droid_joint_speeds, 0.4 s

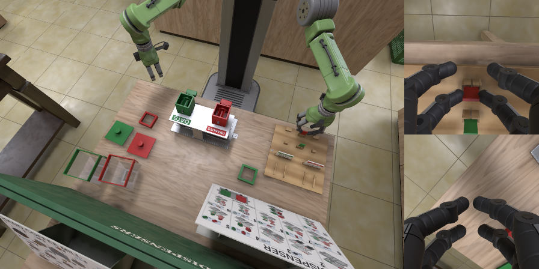R joints 12 -14 52 60 42 -122 -15, 474 -279 913, 0 1 -100, 71 71 1, 3, tips 18 -10 147, 18 10 147, -18 15 147, -18 -15 147. L joints 29 10 27 48 32 -103 -87, 483 416 833, -1 0 -100, 1 100 0, 32, tips 18 24 147, 18 -24 147, -18 -16 147, -18 15 147. Torso joints 842. Base. Camera 954 142 1575, -37 -17 -91, -34 94 -4

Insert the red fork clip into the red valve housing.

[0.00, 0.00, 0.00, 0.00, 0.00, 0.00, 0.00, 0.97, 0.000, 0.000, 0.000, 0.000, 0.000, 0.000, 0.000, 0.000, 0.000, 0.000, 0.000, 0.000, 0.00, -0.12, 0.21, 0.11, 0.13, -0.28, 0.14, 0.74, 0.000, 0.000, 0.000, 0.000, 0.000, 0.000, 0.000, 0.000, 0.000, 0.000, 0.000, 0.000, 0.000, 0.000, 0.000, 0.000]
